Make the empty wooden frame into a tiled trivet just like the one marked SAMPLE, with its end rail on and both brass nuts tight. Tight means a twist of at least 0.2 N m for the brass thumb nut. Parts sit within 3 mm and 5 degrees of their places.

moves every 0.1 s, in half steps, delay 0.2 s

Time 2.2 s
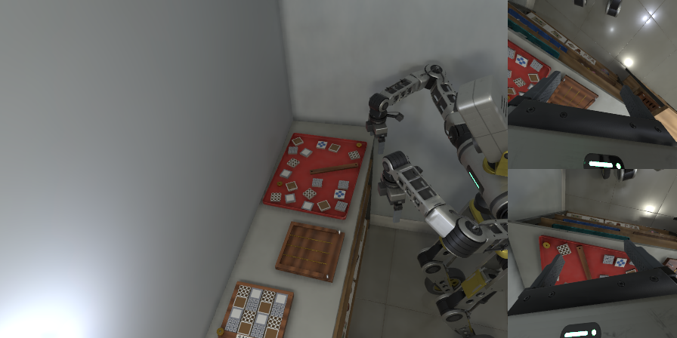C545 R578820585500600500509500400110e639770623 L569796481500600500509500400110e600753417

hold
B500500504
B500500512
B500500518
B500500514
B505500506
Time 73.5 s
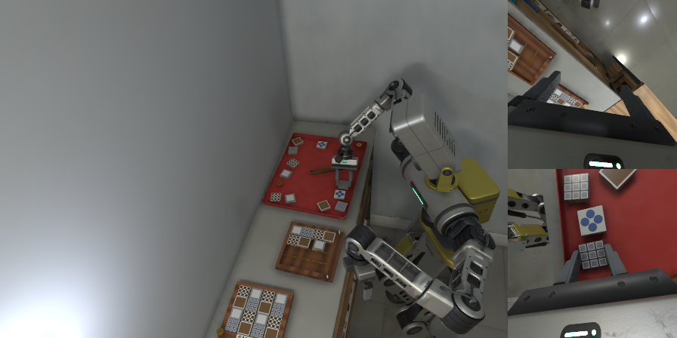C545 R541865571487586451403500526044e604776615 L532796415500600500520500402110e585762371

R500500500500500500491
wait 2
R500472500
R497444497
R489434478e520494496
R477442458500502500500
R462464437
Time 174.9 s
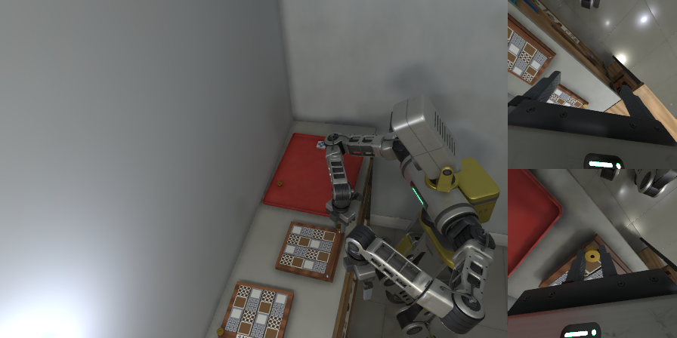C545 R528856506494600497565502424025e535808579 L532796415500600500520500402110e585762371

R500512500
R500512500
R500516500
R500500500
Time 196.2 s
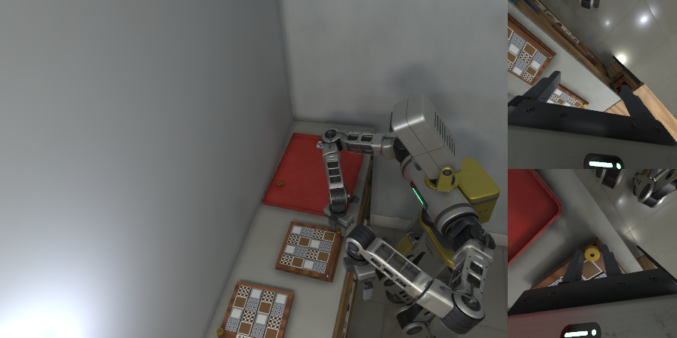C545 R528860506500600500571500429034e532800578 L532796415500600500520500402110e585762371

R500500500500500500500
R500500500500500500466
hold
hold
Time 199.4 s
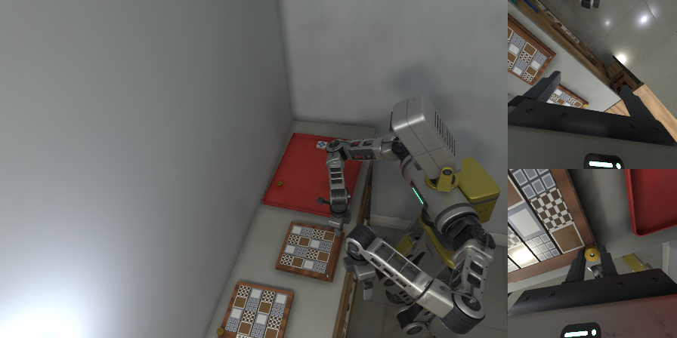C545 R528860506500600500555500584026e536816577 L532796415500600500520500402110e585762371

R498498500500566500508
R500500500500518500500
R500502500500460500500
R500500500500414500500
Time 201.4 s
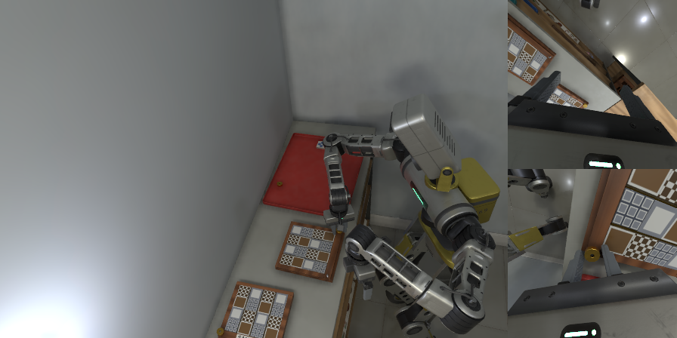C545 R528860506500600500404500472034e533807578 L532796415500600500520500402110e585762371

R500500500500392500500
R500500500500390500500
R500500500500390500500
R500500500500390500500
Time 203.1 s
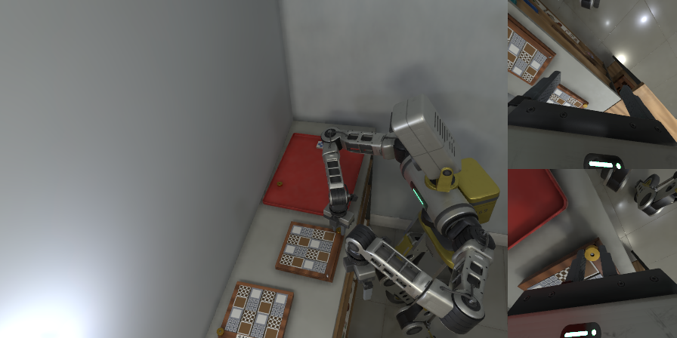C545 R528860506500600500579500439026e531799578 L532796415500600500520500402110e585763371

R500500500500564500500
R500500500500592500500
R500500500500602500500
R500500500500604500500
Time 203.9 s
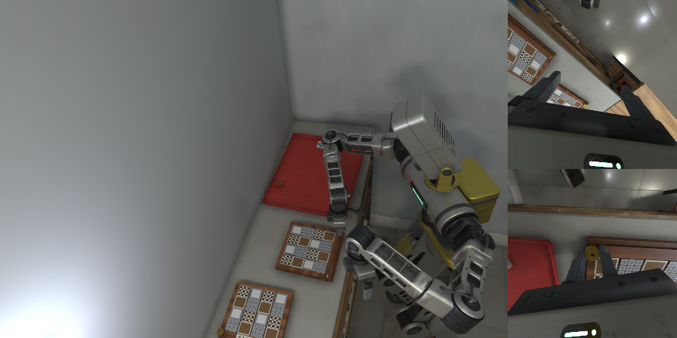C545 R527860506500600500485500401026e532802578 L532796415500600500520500402110e585763371

R502500498500604500500
R502500498500604500500
R502500498500604500500
R500500498500604500500e502506500
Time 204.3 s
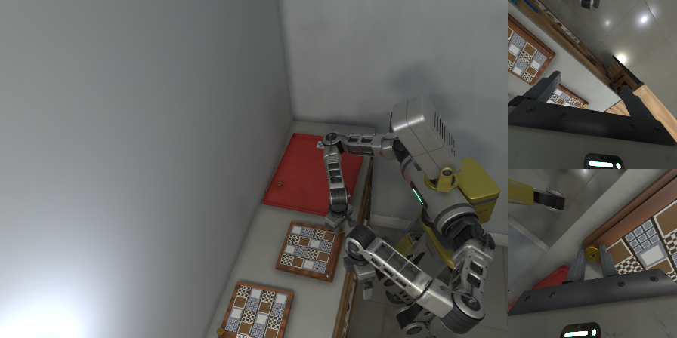C545 R528860506500600500421500439026e533805578 L532796415500600500520500402110e585763371

R500500498500604500500
R499500496498604500500
R499500496498604500500
R499500496500594500500
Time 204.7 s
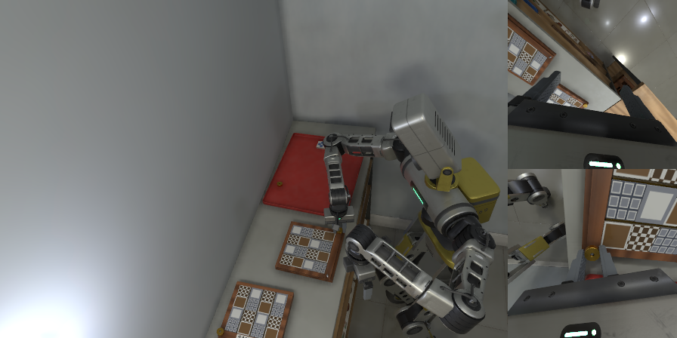C545 R528860506500600501401500510026e534807578 L532796415500600500520500402110e585762371

R499500496500580500500
R497500497498570500500
R497498497498566502500
R498498498500566502500
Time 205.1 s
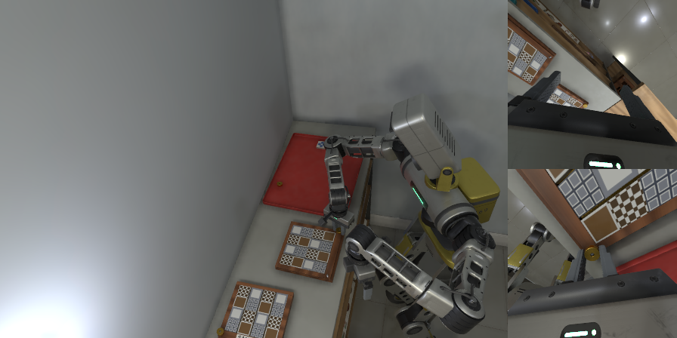C545 R528860506501600501427500568026e534810577 L532796415500600500520500402110e585762371

R498498498500566502500
R498498498500566502500
R498498498500566502500e500502498
R498498498500566500500
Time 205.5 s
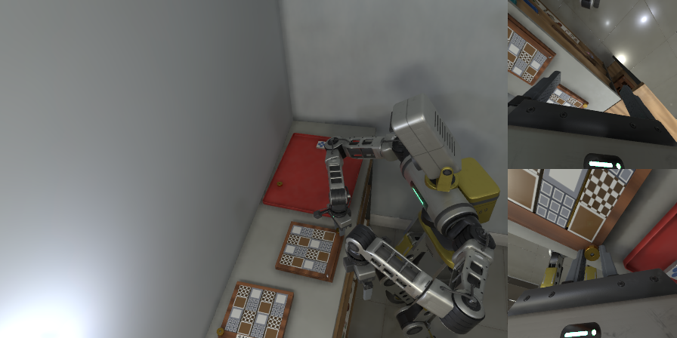C545 R528860506500600500467500594026e535812577 L532796415500600500520500402110e585762371

R500498498500566500500
R500498498500566500500
R500498498500566500500
R500498498500554500500
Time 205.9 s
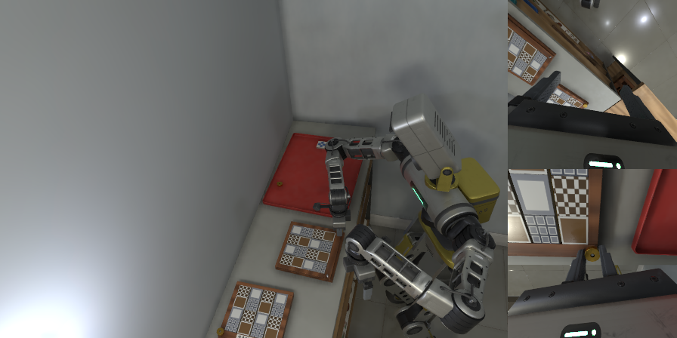C545 R528860506500600500514500599026e535813577 L532796415500600500520500402110e585762371

R500500500500528500500
hold
R500500500498502500500
hold
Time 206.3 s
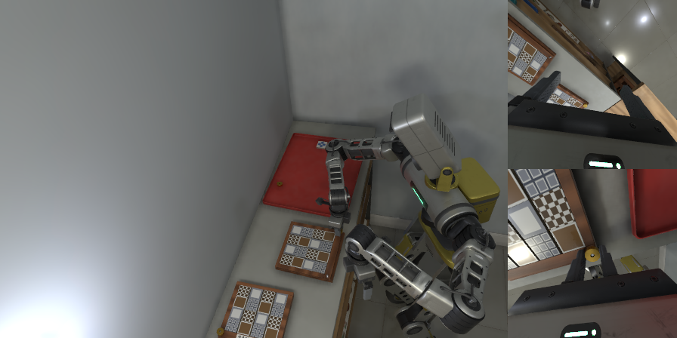C545 R528860506500600500542499591026e536815577 L532796415500600500520500402110e585762371

hold
R500500498500530500500
R500500498500560500500
R500500498500572500500
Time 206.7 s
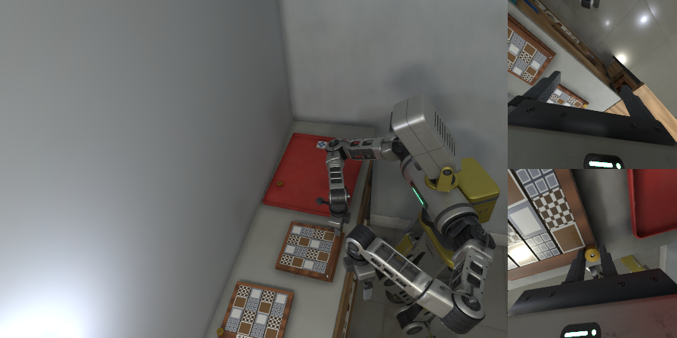C545 R528860506500600500544500590026e536815577 L532796415500600500520500402110e585762371

R502500498500572500500
R502500498500572500500
R500500498500568502500
R498500500500544500500
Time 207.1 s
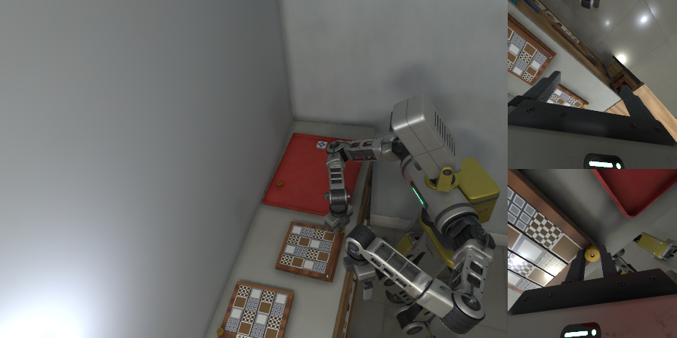C545 R528860506500600500582500557027e537817576 L532796415500600500520500402110e585762371

R498500500500518500500
hold
hold
R500500500500514500500
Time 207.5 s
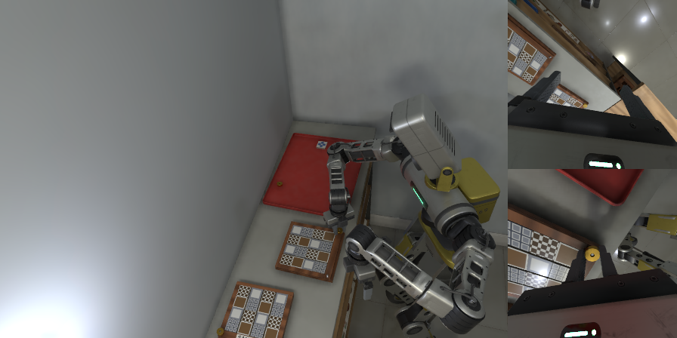C545 R528860506500600500594500534026e537819576 L532796415500600500520500402110e585762371

R500500500500524500500
R500500498500520500500
hold
hold
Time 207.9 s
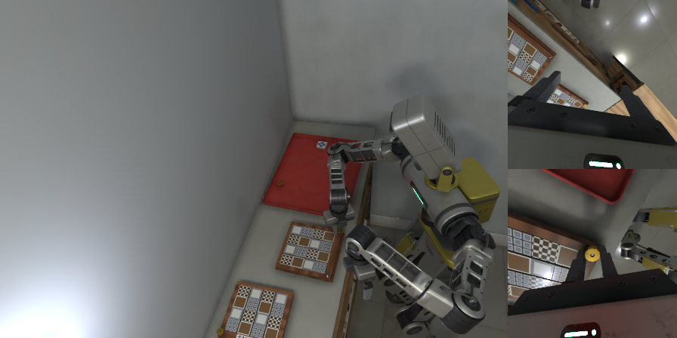C545 R528860506500600500597500524026e538819576 L532796415500600500520500402110e585762371

R498500500500502500510
hold
hold
hold
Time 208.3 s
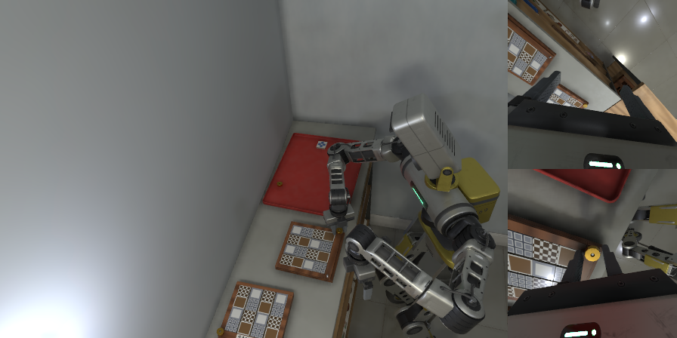C545 R528860506500600500598500522036e538820576 L532796415500600500520500402110e585762371

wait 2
R500476500
R497456505500496502500
R485458524505484503500e489460517
R467476548509472502500e497446535
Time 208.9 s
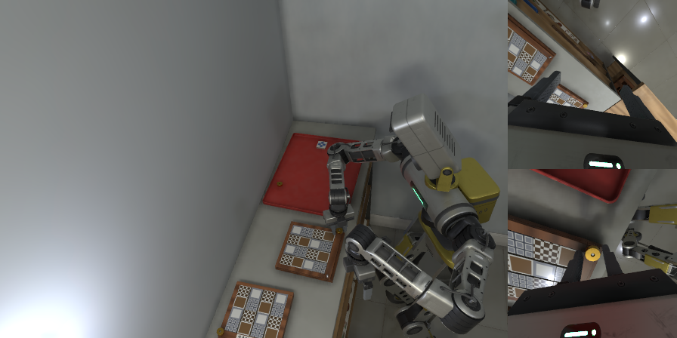C545 R527858506500600500598500522036e537819575 L532796415500600500520500402110e585762371

R450488570511460504500e511450549
R437494585514448507500e522458555
R431496595516444509500
R431496595515442511503
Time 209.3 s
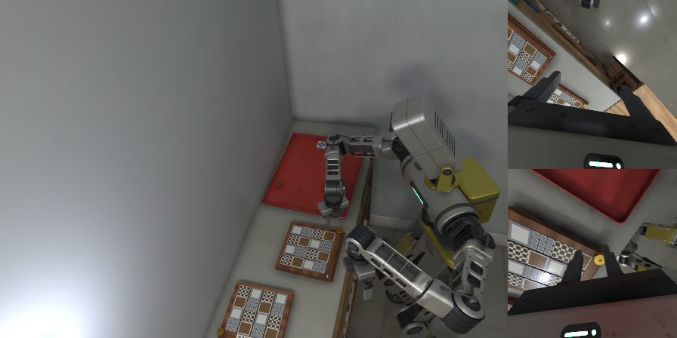C545 R521852515497600505592500540036e537810582 L532796415500600500520500402110e585762371

R431496595513442514500
R428498593513442514500
R428502591511442514500
R428504591510440516500
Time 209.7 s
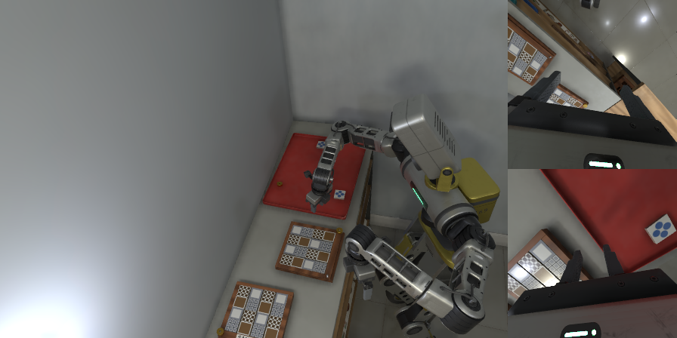C545 R506851535486598512568501574039e545803594 L532796415500600500520500402110e585762371

R430504591508440517500
R429504587506442517503
R428508585502442518500
R430510585500442518500
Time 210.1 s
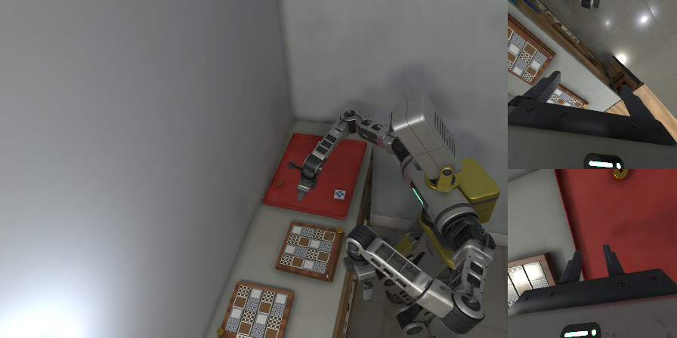C545 R491852554470595509531500595039e555798603 L532796415500600500520500402110e585762371

R430510585500442518500
R433508578498446519500
R448506560498456517500
R464504543499470513500
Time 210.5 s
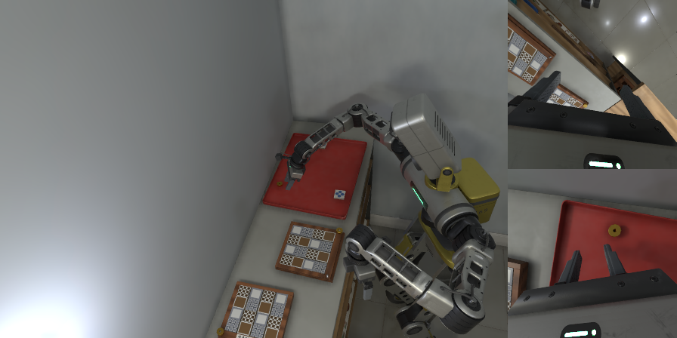C545 R476854573458591495489500599042e563796608 L532796415500600500520500402110e585762371

R482502520499484506500
R493500506
hold
hold
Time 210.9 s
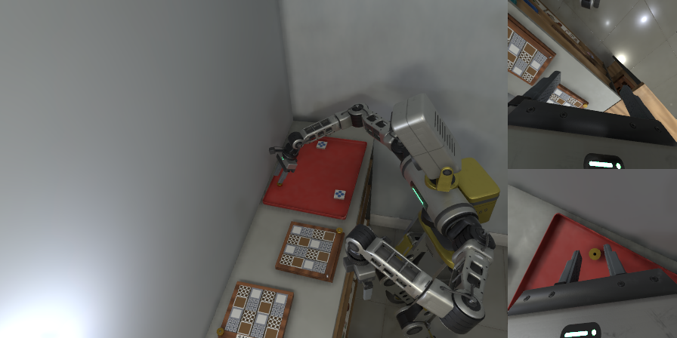C545 R468855583453586483466500594042e563796608 L532796415500600500520500402110e585762371

hold
hold
R500502498
hold
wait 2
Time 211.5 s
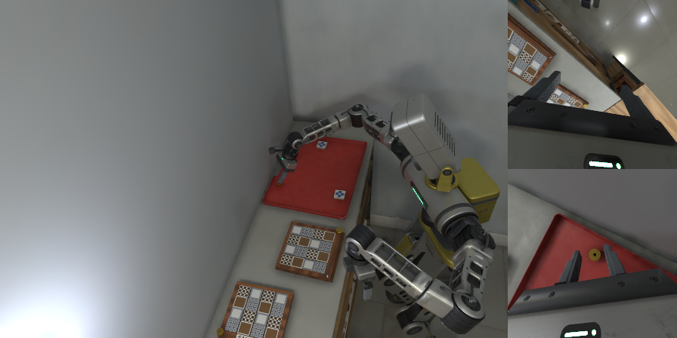C545 R467855582453586483466500594042e563796608 L532796415500600500520500402110e585762371

R502506500500508500500
R502514500500516500500
R500526502500522500500
R500534500500524500500
R500538500500516498500
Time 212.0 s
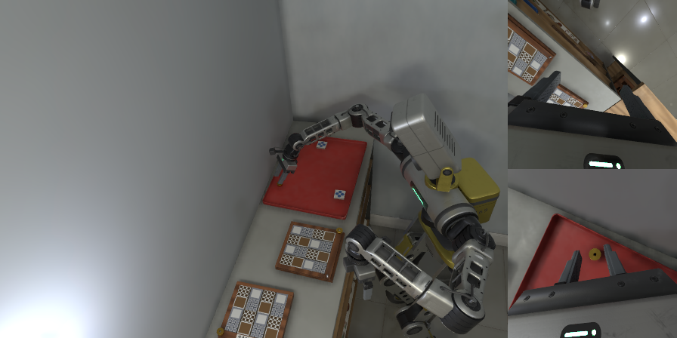C545 R468856582452586485469500595042e563797608 L532796415500600500520500402110e585762371

R500536500
R500522502
R500508500
hold
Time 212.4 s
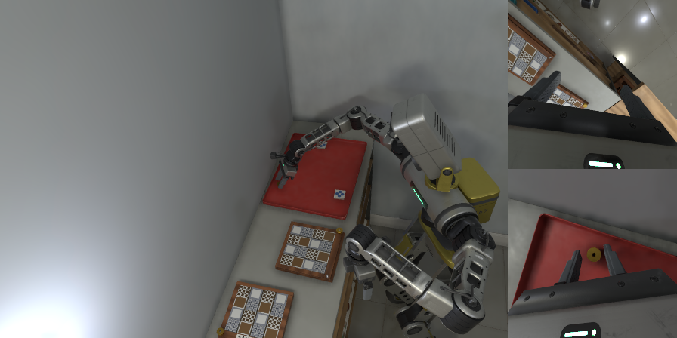C545 R468864582451587491482500598042e562799607 L532796415500600500520500402110e585762371

R500500500500500500476
hold
hold
hold
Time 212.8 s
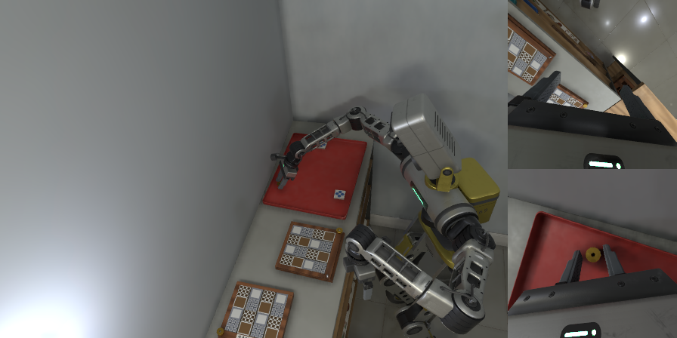C545 R468865583451587491482500598026e562799607 L532796415500600500520500402110e585762371

hold
R500500500500500500490
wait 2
R500472500
R503444493500496500500
R508436472500484502500
R515448446500470500500
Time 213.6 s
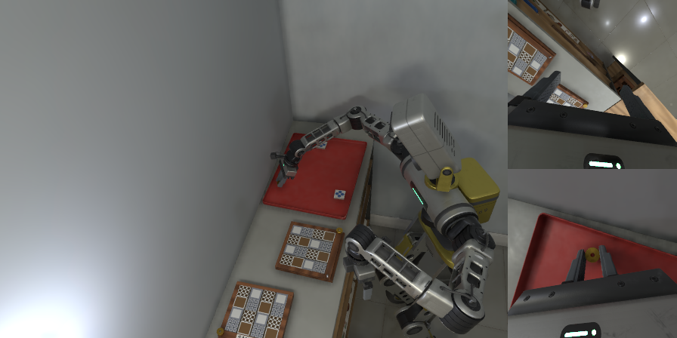C545 R468861582451587491482500598026e562799607 L532796415500600500520500402110e585762371

R519466418500454500500
R525484398500442500500e489498494
R531496387500436500500e477500489
R530496385498436500500e472508484
